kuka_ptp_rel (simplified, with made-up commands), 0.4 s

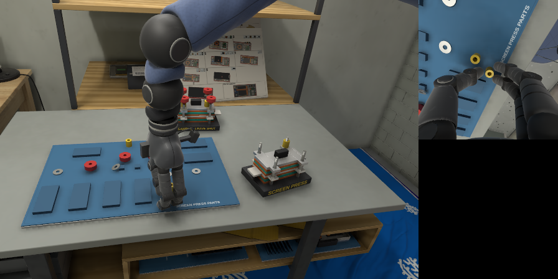R joints 107 15 -119 112 -62 6 12, 647 29 31, 0 0 -100, -99 13 0, 20, tips 0 -22 177, 15 21 178, -15 20 178. Torso joints 634. Base. Camera 170 296 522, 66 -54 -52, -60 -80 7

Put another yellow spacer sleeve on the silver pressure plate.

GRIP(10.3)
SET_thumb({thumb_x 0.0, thumb_y 5.1, thumb_z 0.1})
SET_index({index_x 0.0, index_y -4.1, index_z 0.0})
SET_middle({middle_x 0.0, middle_y -4.8, middle_z 0.0})
